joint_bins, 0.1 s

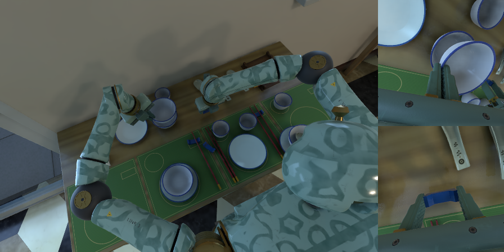R joints 125 4 -113 81 117 -80 99, 615 17 49, 25 1 -97, -1 -100 -1, 52. L joints 119 47 -93 81 -101 96 18, 643 253 118, 8 -31 -95, 23 -92 32, 3. Torso joints 135. Base. Camera 212 209 784, 44 -10 -89, -40 -91 -9

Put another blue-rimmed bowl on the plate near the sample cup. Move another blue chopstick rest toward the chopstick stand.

132 143 128 143 126 127 128 99 130 128 129 136 128 130 131 0 128 128 128 128
